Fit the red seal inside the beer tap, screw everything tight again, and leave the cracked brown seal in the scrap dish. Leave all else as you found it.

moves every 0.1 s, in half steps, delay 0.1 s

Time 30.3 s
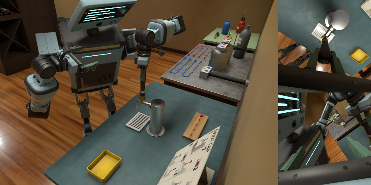C533 R444583459562507578570541441110e380647437 L510617464499600499485499401030e556562526

L500488500
L505478498500502500500
L526480490500512500500
L554492478500524500500
L582508469500536500500
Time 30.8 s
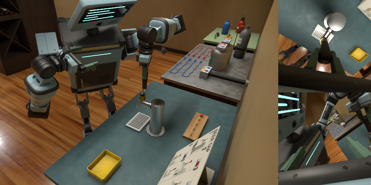C533 R444583459562507578570540441110e380647437 L515613461499600499475499403030e557563527

L600520463500544500500
L605528461500546500500
L603532460500546500500
L601538460500548500500
L598544461498548499500
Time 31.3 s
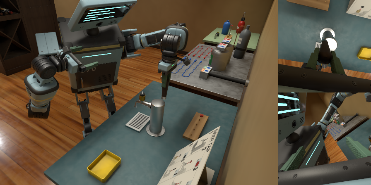C533 R444583459562507578570541441110e380647437 L541620452498600500441499420030e561571526

L596552462498546499500
L593556463498546499500
L591564464498548499500e494534469
L585572466498548499500e490536467
L573582469498548499500
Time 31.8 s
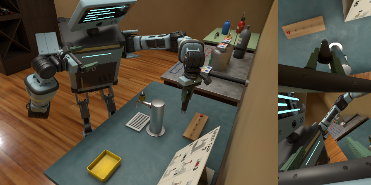C533 R444583459562507578570541441110e380647437 L567636442499600500412499453030e561581520

L562590475498546499500
L543586482499540497500
L525574487499530497500
L510552491498518499500
L502532496
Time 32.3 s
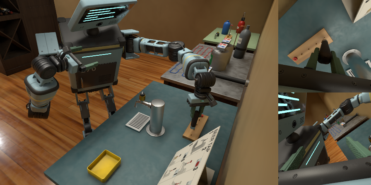C533 R444583459562507578570541441110e380647437 L580658437500600501401500487030e558594511

L498514499
hold
L500500500
hold
L500502500
L501520498
L501536498
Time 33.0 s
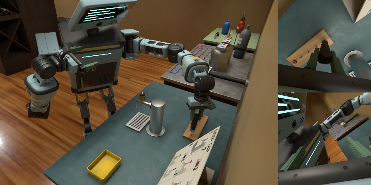C533 R444583459562507578570541441110e380647437 L580661437500600500401500488030e558597510

L501538498
L500530500
L500520500
L500512500
hold
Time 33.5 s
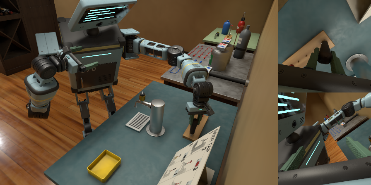C533 R444583459562507578570541441110e380647437 L580669437500600500401500488030e558601509

hold
hold
L500500500502500501517
hold
hold
hold
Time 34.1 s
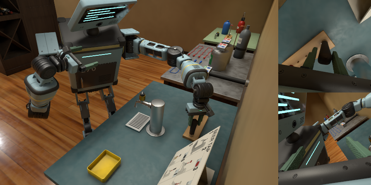C533 R444583459562507578570541441110e380647437 L580670437499600501401499488046e557601509

L500492500
L500480500
L500466500
L499456502
L494444504500524500494
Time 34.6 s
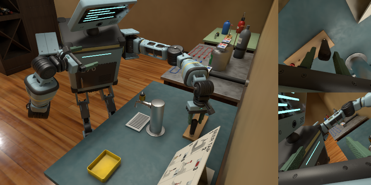C533 R444583459562507578570541441110e380647437 L580664437499600501401500488047e558598510

L483436508500564500500
L468434512499592502500e513462525
L453442516499602502500e515464531
L444452523499604502500e517470536
L437458524499602502500
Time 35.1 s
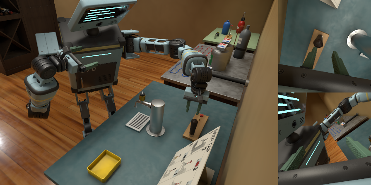C533 R444583459562507578570541441110e380647437 L573649439500600501412499548041e560590515

L434464525499602502500
L432468525499604502500
L430472526500604500500
L429476527502602501500e504488515
L429478527501602503500e502488510
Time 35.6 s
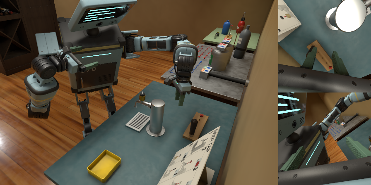C533 R444583459562507578570541441110e380647437 L554639446500600500492500600041e564586523

L429480527501602503500e503492512
L429484527499602502500e500492504
L427484527499604502500
L427488527500602500500
L427488527500602500500
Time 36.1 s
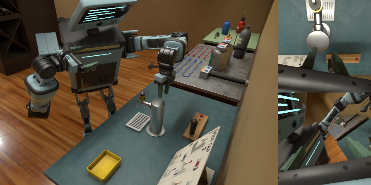C533 R444583459562507578570541441110e380647437 L532634455499600499584501554041e564583525

L424490528502604501500e494496489
L424494528502604501500e490492483
L432500525500588500500
L445506521500560500500
L463510514502534501500
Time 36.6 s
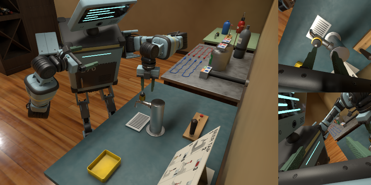C533 R444583459562507578570540441110e380647437 L513632462500600499595500468041e562583521

hold
L497502501499502502500
hold
hold
L502516501500502500500
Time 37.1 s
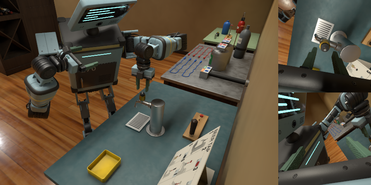C533 R444583459562507578570541441110e380647437 L509633464499600499591501459041e562583520

L503534503500504500500
L501536503500504500500
L500526500
L500516500
L500510500500500500472
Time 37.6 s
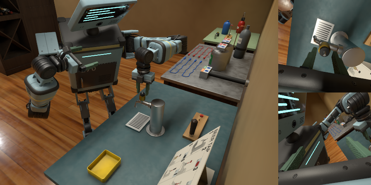C533 R444583459562507578570541441110e380647437 L510640464499600499590500456041e563587520

hold
L500502500500498500500
hold
hold
L500500500500454500500e500492500
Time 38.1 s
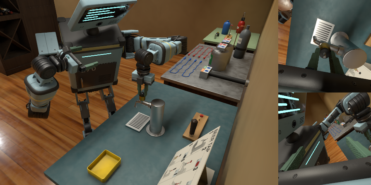C533 R444583459562507578570541441110e380647437 L510641464499600499590501457026e563588520

L500500500500410500500
L500500500500396500500e497490501
L500500500500394500500
L500500500500394500500e500488504
L500500500500394500500
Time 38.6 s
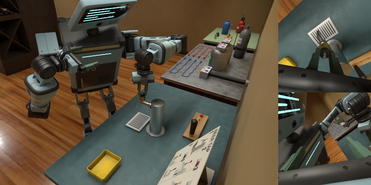C533 R444583459562507578570541441110e380647437 L510641464499600499596501527024e563586520

L500500500500394500500
L500500500500394500500e499490502
L500500500500396500500
L500500500500396500500e498484504
L500500500500396500500
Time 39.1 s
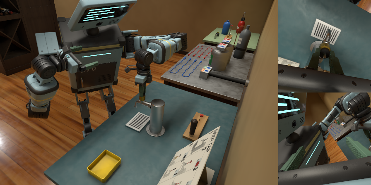C533 R444583459562507578570540441110e380647437 L510641464499600499529501596024e562583521

L500500500500394500500
L500500500500394500500
L500500500500394500500e498486504
L500500500500394500500
L500500500500394500500
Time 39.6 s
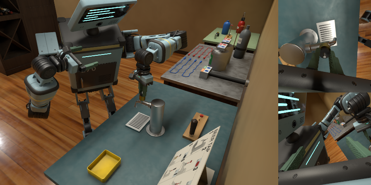C533 R444583459562507578570541441110e380647437 L510641464499600499435500576024e562580521

L500500500500394500500e497484503
L500500500500396500500
L500500500500396500500
L500500500500394500500
L500500500500394500500e495482502
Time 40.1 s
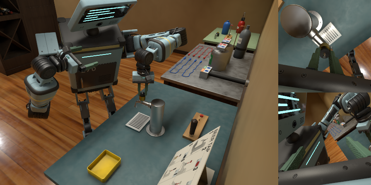C533 R444583459562507578570541441110e380647437 L510641464499600499401499487024e561576522

L500500500500394500500
L500500500500394500500
L500500500500396500500
L500500500500396500500e493482501
L500500500500396500500
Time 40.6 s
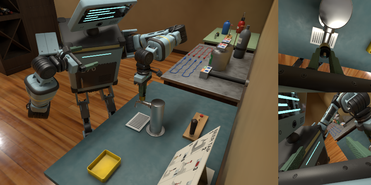C533 R444583459562507578570541441110e380647437 L510641464499600499457499410024e560573522

L500500500500394500500
L500500500500400500516e493482501
L500500500500438500500
L500500500500484500500
L500500500500542500500
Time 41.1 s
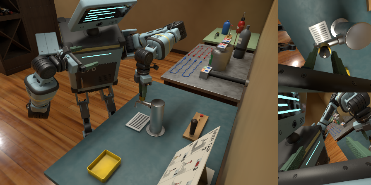C533 R444583459562507578570541441110e380647437 L509641464499600499541499409040e558568522

L501500498500586500500
L503500499500604500500e506512501
L500500500500608500500
L499500502500608500500
L500500500500608500500
